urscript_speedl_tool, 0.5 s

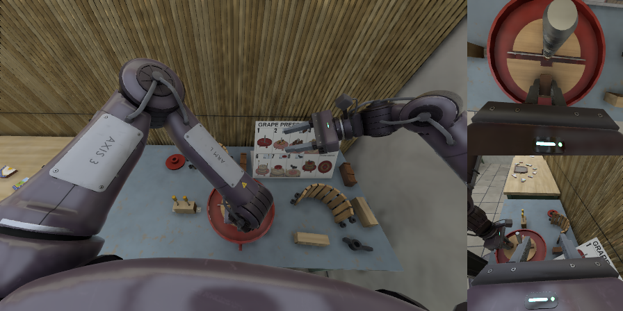R 168 342 334, -84 51 19, 11 -17 98, 58. L 27 604 187, 0 96 28, 100 0 -2, 21. Base. Camera 732, 0 78 62, 100 0 0

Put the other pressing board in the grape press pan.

speedl(in_tool([0.000, 0.000, 0.000, 0.00, 0.00, 0.00]), a=5) # right
rq_move(121) # right
speedl(in_tool([0.000, -0.001, 0.041, -0.01, 0.02, 0.01]), a=5) # left
rq_move(255) # left
set_base([0.000, 0.000, 0.000])
